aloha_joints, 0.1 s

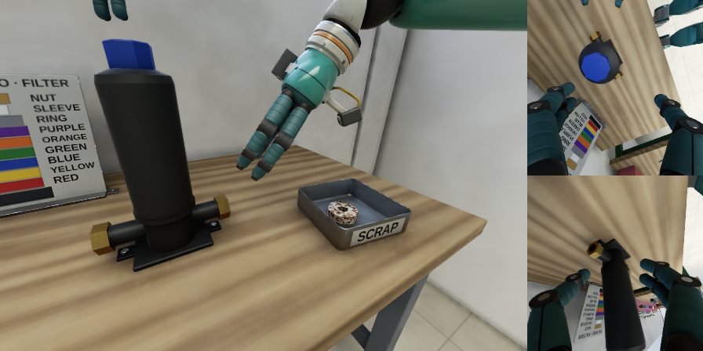R joints 73 59 -57 105 -81 63 73, 471 -70 160, 7 57 -82, -96 26 10, 70, tips 0 -44 146, 12 43 147, -12 43 146. L joints 116 52 -76 82 -68 101 -140, 483 119 345, 0 0 -100, -95 30 0, 112, tips 0 66 145, 12 -64 147, -12 -64 147. Torso joints 479. Base. Head -12 24. Camera 198 -20 252, 89 -20 -41, -22 -98 0
[2.022, 0.907, -1.330, 1.435, -1.186, 1.759, -2.441, 0.89, 0.000, 0.066, 0.145, 0.012, -0.064, 0.147, -0.012, -0.064, 0.147, 1.271, 1.025, -0.986, 1.825, -1.417, 1.098, 1.280, 0.56, 0.000, -0.044, 0.146, 0.012, 0.043, 0.147, -0.012, 0.043, 0.146, 0.479, 0.000, 0.000, 0.000, -0.217, 0.420]

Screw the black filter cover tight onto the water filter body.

[2.012, 1.016, -1.317, 1.543, -1.164, 1.771, -2.367, 0.89, 0.000, 0.066, 0.145, 0.012, -0.065, 0.147, -0.012, -0.064, 0.147, 1.270, 1.026, -0.986, 1.824, -1.417, 1.098, 1.279, 0.56, 0.000, -0.045, 0.146, 0.012, 0.043, 0.147, -0.012, 0.043, 0.146, 0.479, 0.000, 0.000, 0.000, -0.217, 0.420]
